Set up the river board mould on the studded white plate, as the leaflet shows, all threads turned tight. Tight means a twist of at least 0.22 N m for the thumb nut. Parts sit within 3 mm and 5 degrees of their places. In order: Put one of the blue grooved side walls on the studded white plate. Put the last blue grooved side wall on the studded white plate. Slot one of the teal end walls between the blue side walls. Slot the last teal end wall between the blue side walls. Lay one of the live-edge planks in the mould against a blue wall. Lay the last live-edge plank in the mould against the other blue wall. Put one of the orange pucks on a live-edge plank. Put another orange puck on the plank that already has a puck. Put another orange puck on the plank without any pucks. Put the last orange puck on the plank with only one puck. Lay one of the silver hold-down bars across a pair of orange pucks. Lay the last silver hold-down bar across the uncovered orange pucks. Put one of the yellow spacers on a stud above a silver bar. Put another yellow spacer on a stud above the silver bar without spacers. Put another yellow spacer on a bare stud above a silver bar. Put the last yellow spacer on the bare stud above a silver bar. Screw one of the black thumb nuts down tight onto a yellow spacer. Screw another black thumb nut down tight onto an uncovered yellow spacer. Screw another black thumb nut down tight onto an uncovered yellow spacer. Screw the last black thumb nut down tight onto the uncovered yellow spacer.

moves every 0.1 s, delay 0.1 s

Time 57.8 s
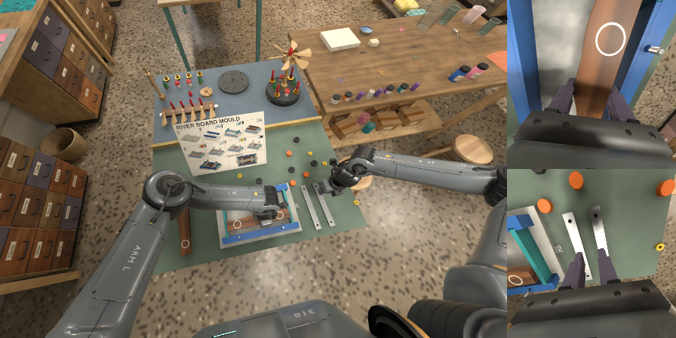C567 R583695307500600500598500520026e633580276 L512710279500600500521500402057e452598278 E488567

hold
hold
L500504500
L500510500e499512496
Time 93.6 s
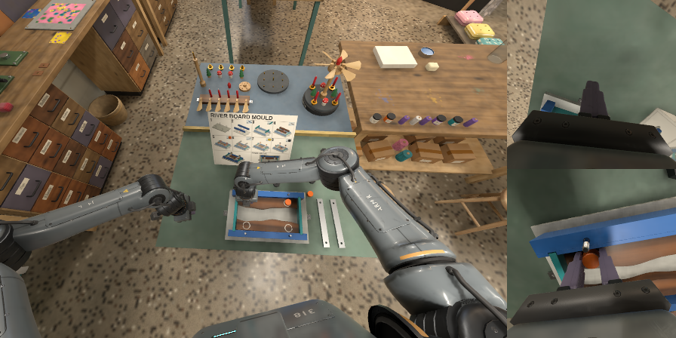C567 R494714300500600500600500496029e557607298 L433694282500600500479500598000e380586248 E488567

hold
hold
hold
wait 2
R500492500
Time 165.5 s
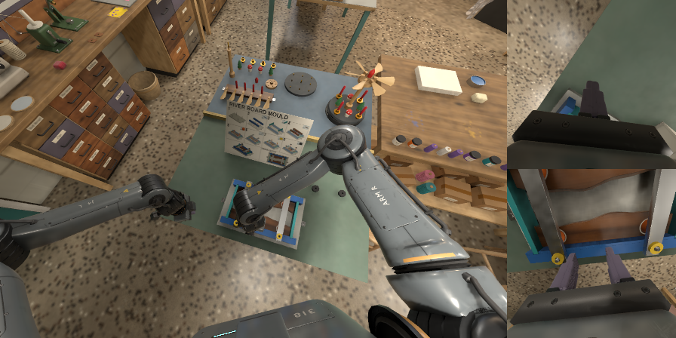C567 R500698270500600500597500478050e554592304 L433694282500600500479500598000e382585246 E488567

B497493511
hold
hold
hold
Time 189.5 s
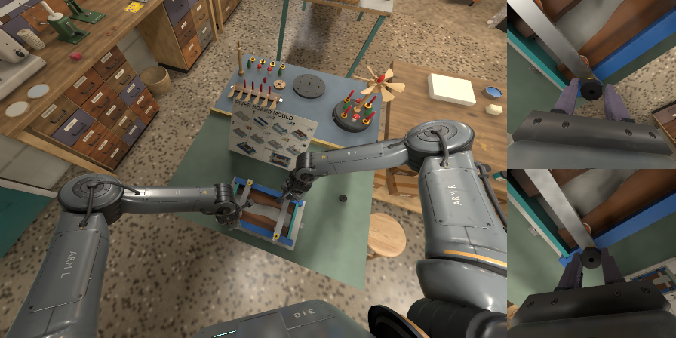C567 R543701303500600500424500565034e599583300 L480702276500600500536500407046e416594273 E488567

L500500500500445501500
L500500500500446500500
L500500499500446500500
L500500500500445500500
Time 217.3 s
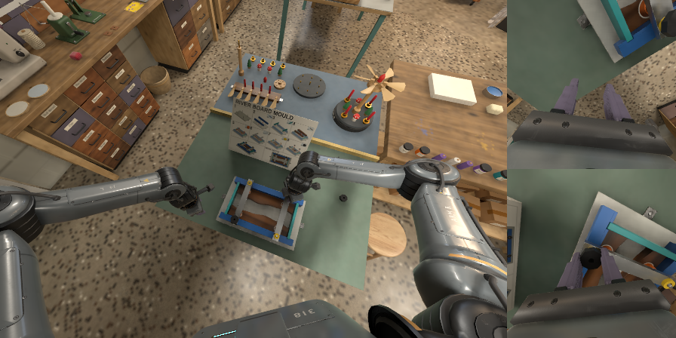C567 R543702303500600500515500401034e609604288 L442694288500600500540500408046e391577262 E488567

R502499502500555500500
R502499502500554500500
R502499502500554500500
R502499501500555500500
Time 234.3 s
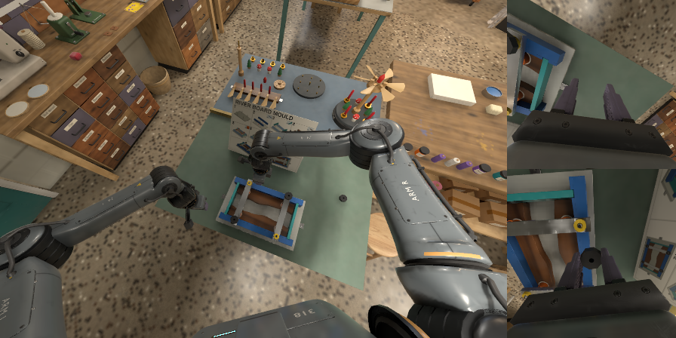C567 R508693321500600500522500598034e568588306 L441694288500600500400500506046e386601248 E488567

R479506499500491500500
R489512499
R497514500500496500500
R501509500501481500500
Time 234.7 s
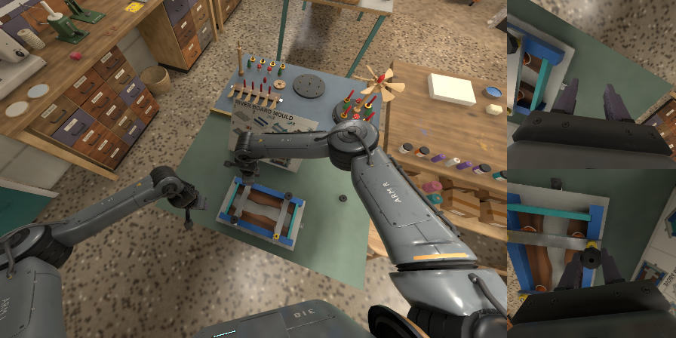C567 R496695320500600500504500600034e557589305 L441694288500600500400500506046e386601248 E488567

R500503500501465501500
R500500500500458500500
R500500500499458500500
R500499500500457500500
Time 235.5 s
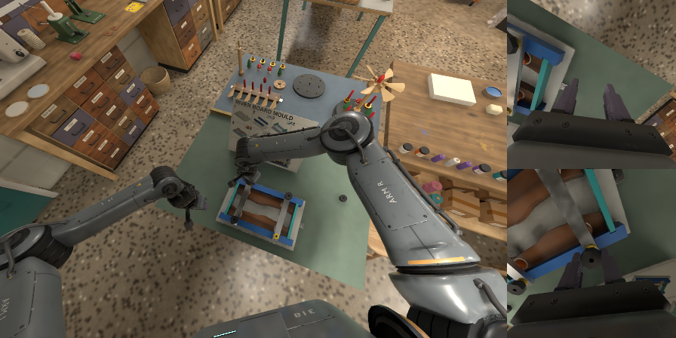C567 R496697320500600500419500559034e553582305 L441694288500600500400500506046e386601248 E488567

hold
R500500500
hold
R500502500
R500507501
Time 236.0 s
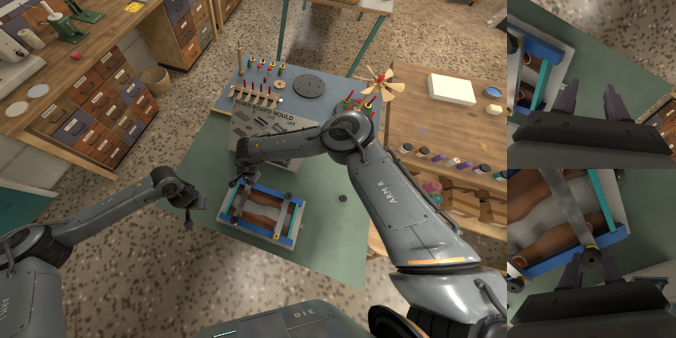C567 R496697320500600500418500558034e553582305 L441694288500600500400500506046e386601248 E488567

R500509501
R499508500
R499506500
hold
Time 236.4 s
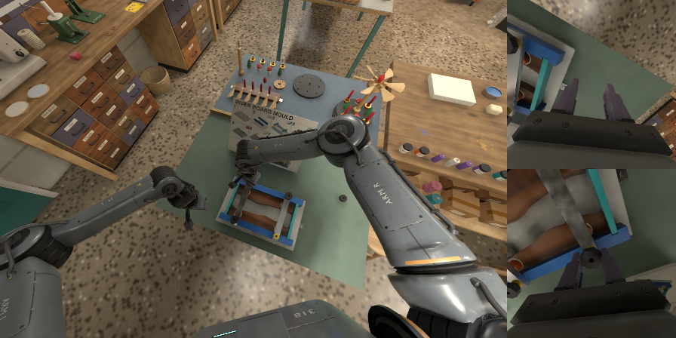C567 R496701320500600500418500558035e551584305 L441694288500600500400500506046e386601248 E488567

hold
hold
R500503501500521500500
R500503501500543500500
R500503501500551500500
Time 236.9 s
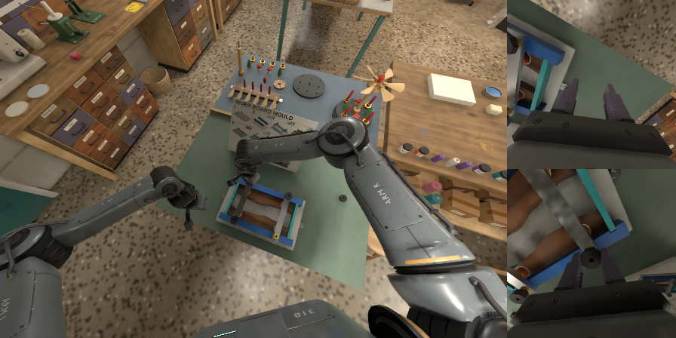C567 R496701320500600500433500574034e552585305 L442694288500600500400500506046e386601248 E488567

R500503501500552500500
R500503501500553500500
R500503501500552500500
R500503501500552500500
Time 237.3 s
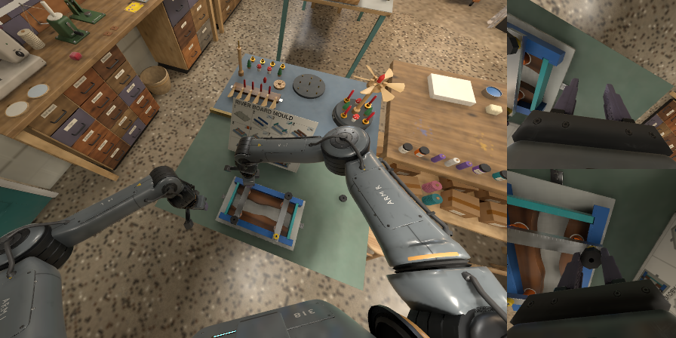C567 R496701320500600500495500600034e556592304 L442694288500600500400500506046e386601248 E488567

R500503501500552500500
R500502501500552500500
R500502501501552500500
R500502501501552500500
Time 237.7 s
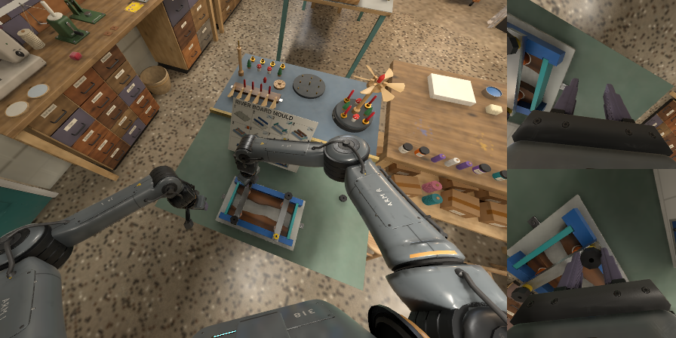C567 R496701320500600500574500568034e558599302 L441694288500600500400500506046e386601248 E488567

R500502501500553500500
R500502501500553500500
R500502501500552500500
R500502501500552500500e502510495
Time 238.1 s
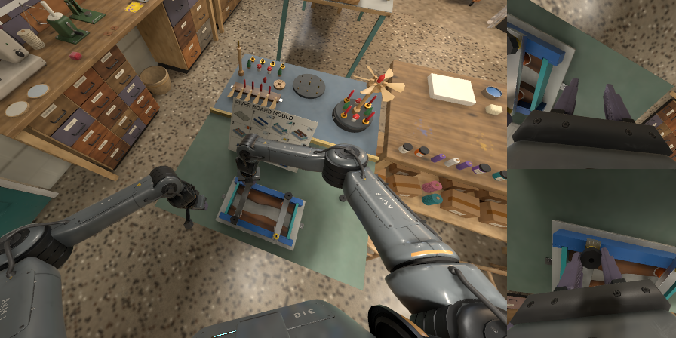C567 R496701320500600500600500495034e560605299 L441694288500600500400500506046e386601248 E488567

R500502501500552500500
R500502501500552500500e500504498
R500502501500552500500e500499501
R500502501500552500500e500500500
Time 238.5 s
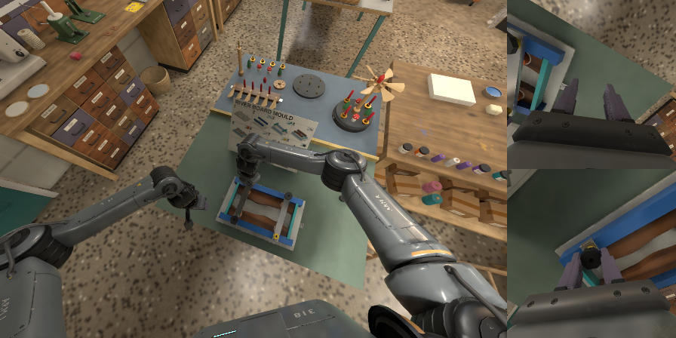C567 R496701320500600500567500426034e561608298 L441695288500600500400500506046e386601248 E488567

R500502501500552500500e500501499
R500502501500552500500e500502499
R500502501500553500500e500500500
R500502501500552500500e499501500
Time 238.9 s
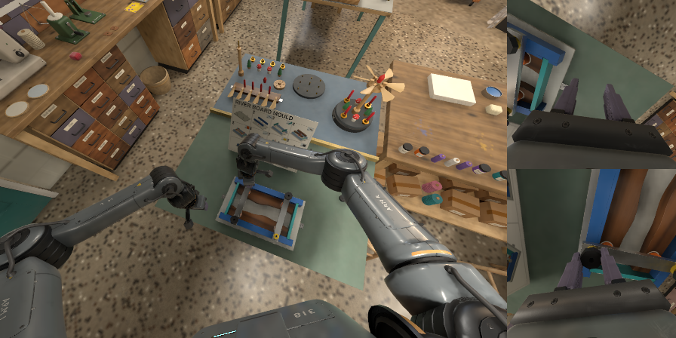C567 R496701320500600500496500400034e561608298 L442694288500600500400500506046e386601248 E488567

R500502501500552500500e499501500
R500502501500552500500e500502499
R500502501500552500500e500501499
R500502501500552500500
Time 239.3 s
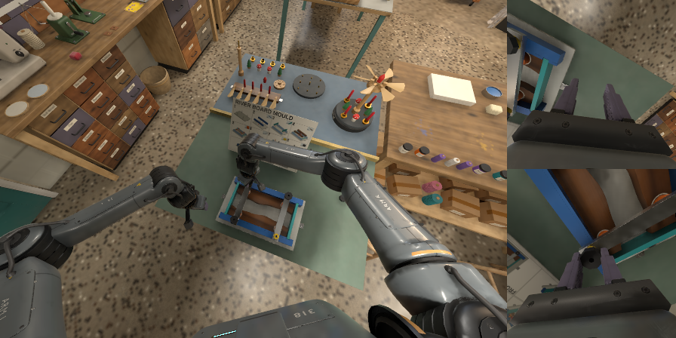C567 R496701320500600500426500432034e561608298 L442694288500600500400500506046e386601248 E488567

R500502501500549500500
R500502501500531500500
hold
R500502501500502500500
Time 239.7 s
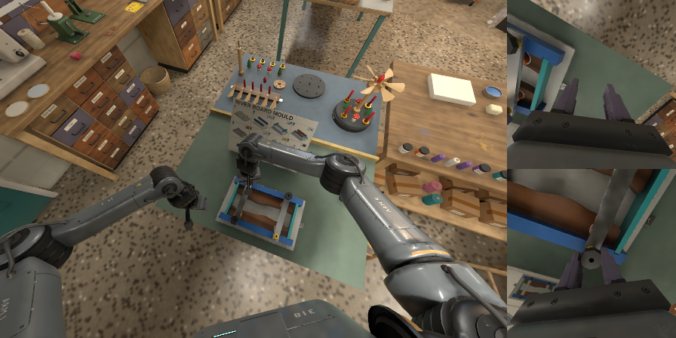C567 R496701320500600500402500482034e561611296 L441694288500600500400500506046e386601248 E488567

hold
R500502501500501500512
hold
R500502501500500500500
hold
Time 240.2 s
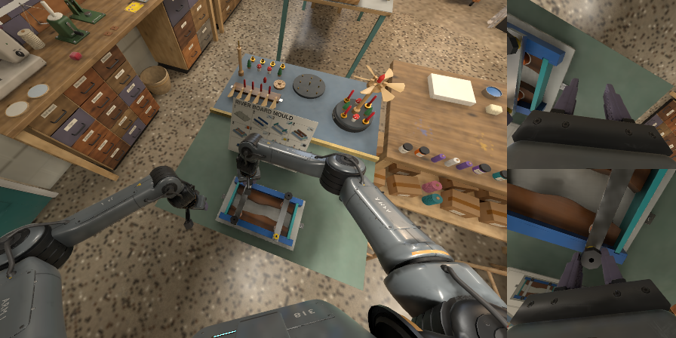C567 R496701320500600500401500483042e561611296 L441694288500600500400500506046e386601248 E488567

R500500499500497500500
R500499499500483500500
R500499500500468500500e499490505
R500500501500461500500
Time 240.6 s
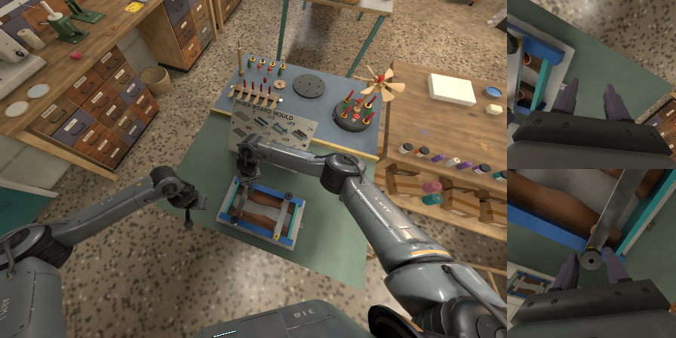C567 R496701320500600500406500465046e561611297 L441694288500600500400500506046e386601248 E488567

R500500501500460500500
R500500500500461500500
R500499500500463500500
R501492500500477500500
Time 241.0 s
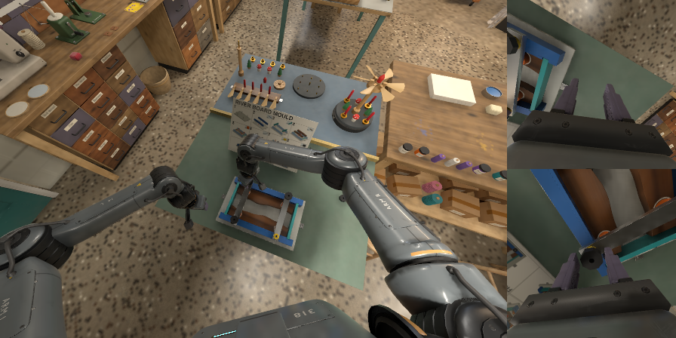C567 R496702320500600500443500418046e561607299 L441695288500600500400500506046e386601248 E488567

R502485499500492500504e505488506
R510481499500498500500e513482509
R518481498500498500500e520477510 L501500501e501497503
R522488498500492500500e521482507 L507500504500499500500e505493510
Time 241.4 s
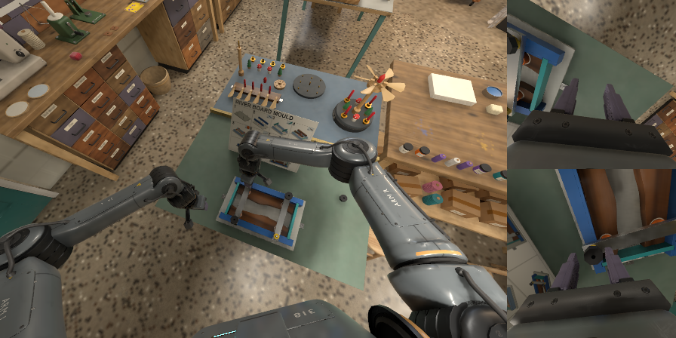C567 R499694320500600500456500410050e564601301 L441694288500600500400500505046e386601248 E488567

R523496497499485500500 L514499508500498500500e511493516
R530502495499482500500 L525499515500497500500e521499522
R538503495500482500500 L536499521500496500500e531504527
R544503496500482500500 L544499524500495500500e538500532
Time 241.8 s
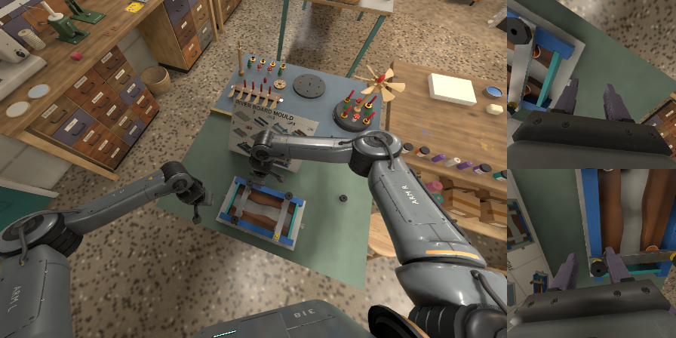C567 R511693318500600500477500403050e574595303 L450694293500600500400500502046e391599254 E488567

R543503495500481500500 L545499526500494500500e543495534
R541503495500481500500 L544499527500495500500e544497529
R541504494500482500500 L545499527500495500500e546501524
R543504494500482500500 L546499526500495500500
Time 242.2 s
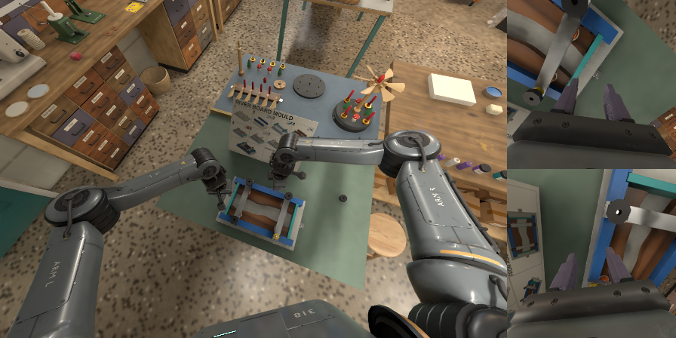C567 R527694316500600500502500400050e591592301 L467694304500600500400500495046e409598268 E488567

R542503495500481500500 L545499526500495500500
R542503495500481500500 L543499525500495500500
R542503495500481500500 L539499523501495500500
R542504494500481500500 L529499516501496500500
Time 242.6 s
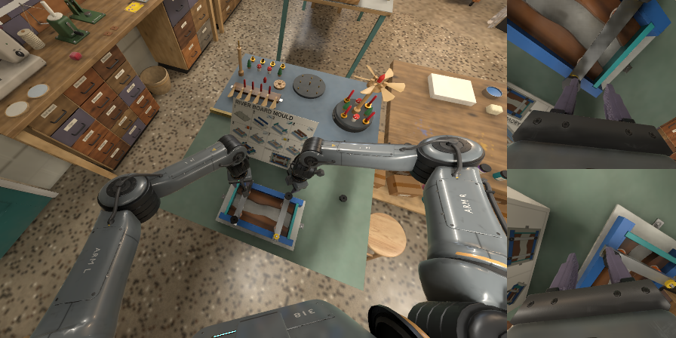C567 R549696314500600500534500406050e607589295 L489693316500600499401500486046e431599276 E488567

R542504494500481500500e528490483 L517499510
R541504494500481500500 L507500505
R541503495500482500500 L502500502
R542503494500482500500
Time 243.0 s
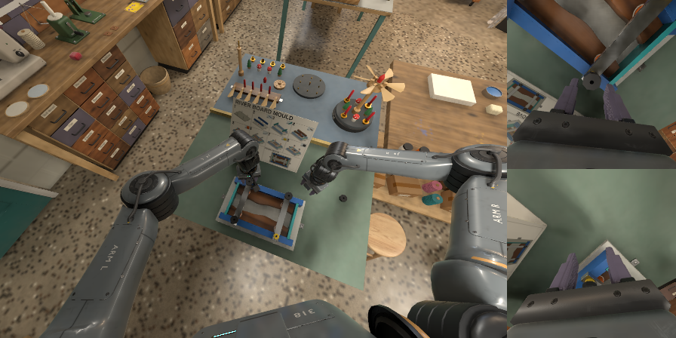C567 R568697311500600500559500420050e621585287 L496693320500600500401500483046e443599277 E488567

R542503495500481500500
R542504495500481500500
R542503495500481500500
R542503494500481500500
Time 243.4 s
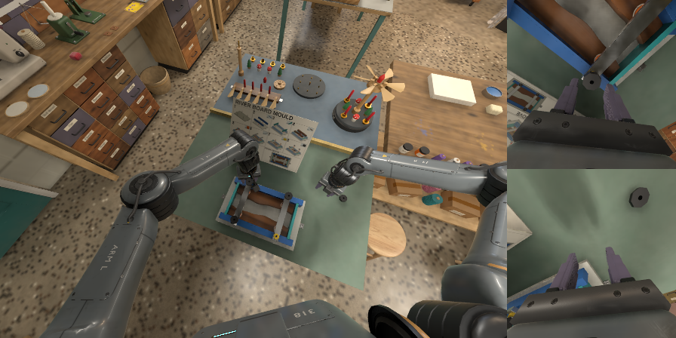C567 R586699309500600500580500440050e632582277 L496693320500600500401500483046e443599277 E488567

R542503494500481500500e516493479
R541504495500481500500e514491481
R539503496501482500500
R531503496500482500500
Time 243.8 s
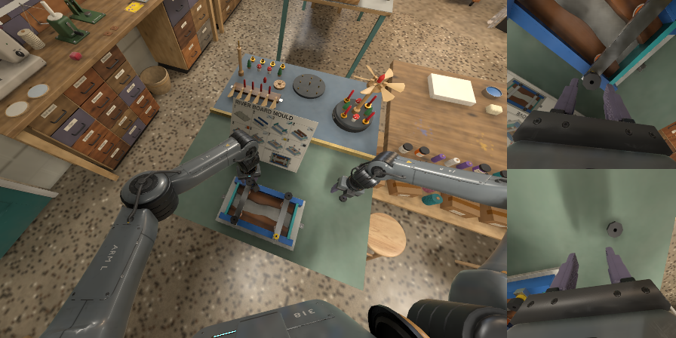C567 R603700307500600500592500462050e639579267 L496693320500600500401500483046e443599277 E488567

R523505497500483499500
R520513498500489499500e503506493
R520520497500496500500e500508498
R514521497e497508503
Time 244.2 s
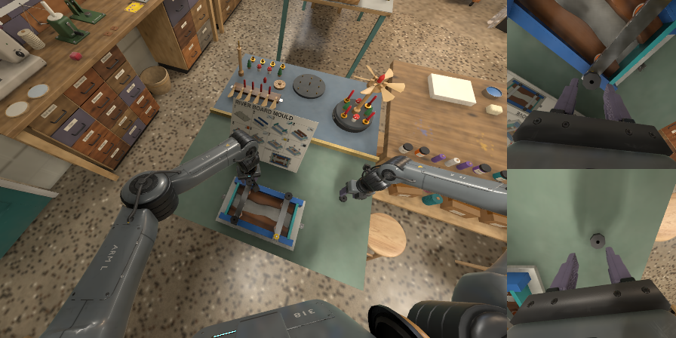C567 R616705305500600500599500485050e642579263 L496693320500600500401500483046e443599277 E488567

R505517501e495507507
R500510501
R499503500
hold
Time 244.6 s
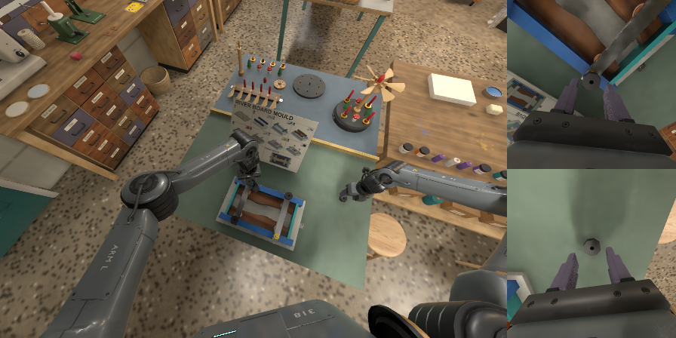C567 R618711305500600500599500485050e640582265 L496693320500600500401500483046e443599277 E488567

hold
R500506500 L500504500500499500500
R501512500500501500500 L500509500
R501519499 L500514499
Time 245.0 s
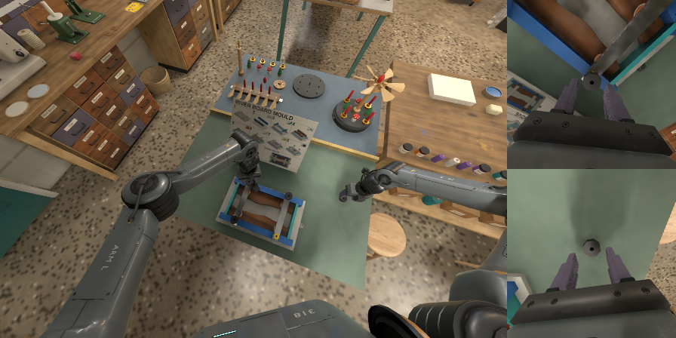C567 R618713305500600500599500485050e640583265 L496694320500600500402500482046e443599277 E488567

R501522500500501500500 L500517500
R500520500 L500515500
R500514500 L500510500
R500507500
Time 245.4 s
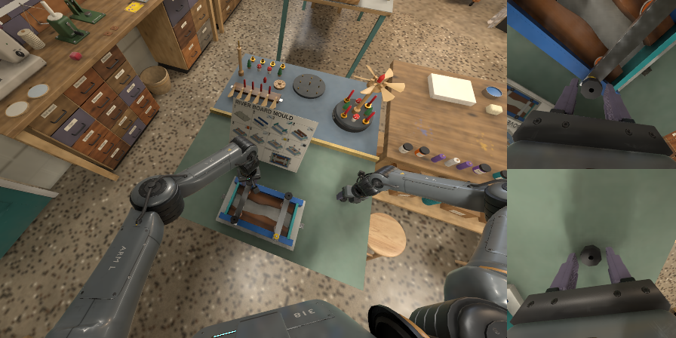C567 R618721305500600499599500483050e636588269 L496701320500600500402500482046e445602276 E488567

L500501500
hold
R499500501501500500460 L500500500500500500460
R500500500501500500460 L500500500500500500460
R500500500500500500460 L500501500500500500460
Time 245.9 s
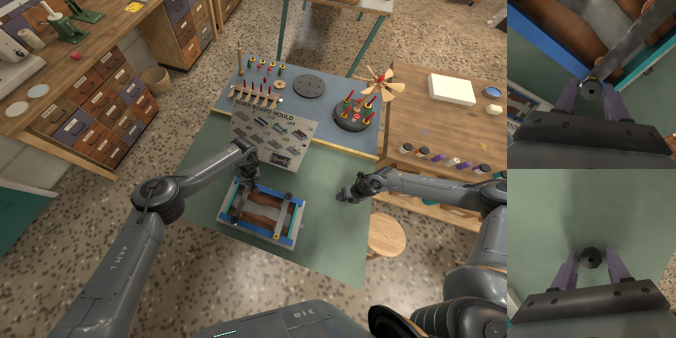C567 R618723305500600500599500483050e636589269 L496701320500600500402500483046e446603276 E488567

hold
R500500500500500500460
R500500500500500500465 L500500500500500500465
hold
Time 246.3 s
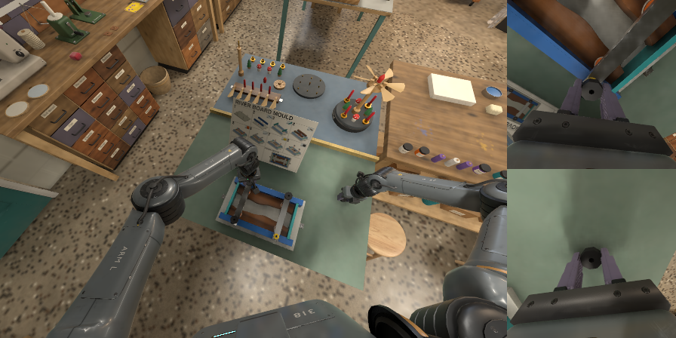C567 R618723305500600500599500483034e636589269 L496702320500600500402500483034e446603276 E488567

hold
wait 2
R499493499 L500499500500523500500
R497486498 L500499500500546500500e503486506
R492486496500496500500 L500499500500554500500
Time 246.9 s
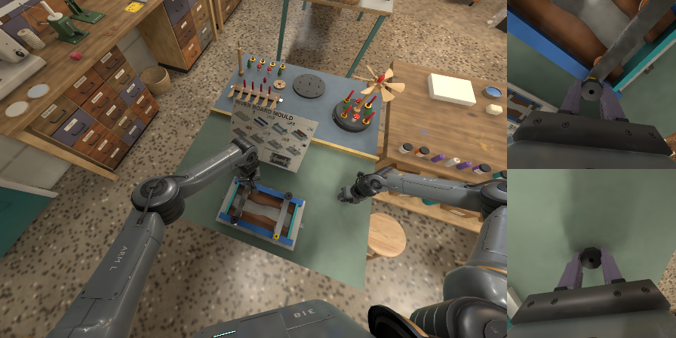C567 R618722305500600500599500483034e636588269 L496702320500600500401500487034e446602276 E488567

R485489492500492500500 L500499500500555500500
R475490488500488500500 L500499500500555500500
R469490484499484500500 L500499500500554500500e505483505
R465491482500482500500 L499499500500554500500
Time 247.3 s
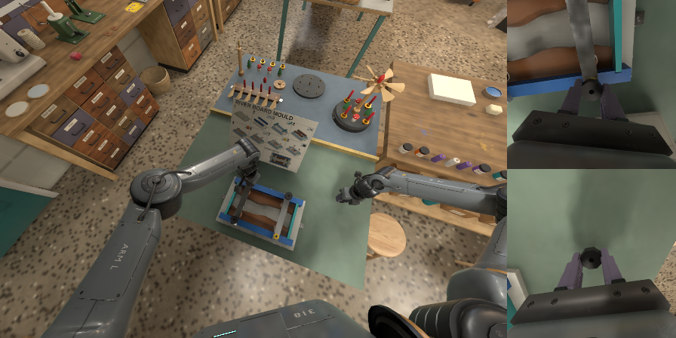C567 R611716301500600500600500495034e638585267 L496702320500600500430500572034e447596278 E488567

R463491482500482500500 L499499500500555500500
R463491481499482500500 L499499500500555500500
R462490482500482500500 L499499500500554500500e505491503
R463490481500482500500 L499499501500554500500e502496501
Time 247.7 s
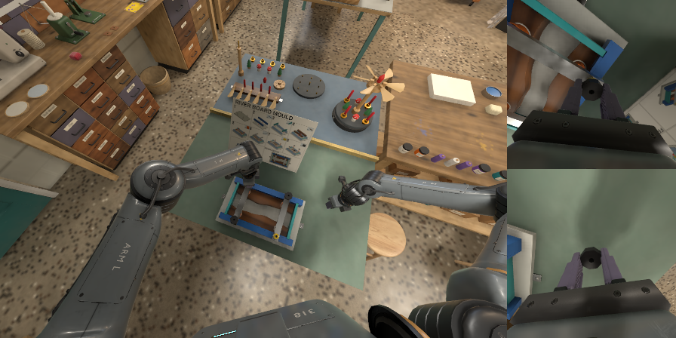C567 R595712293500600500597500522034e637585268 L496702320500600500507500600034e450590280 E488567

R463491481500482500500 L499499501501554500500e500497501
R462491482500482500500 L499499501501555500500e499501501
R462490482500482500500 L499499501500555500500e499502500
R462490482499481500500 L499499501500555500500e499499500
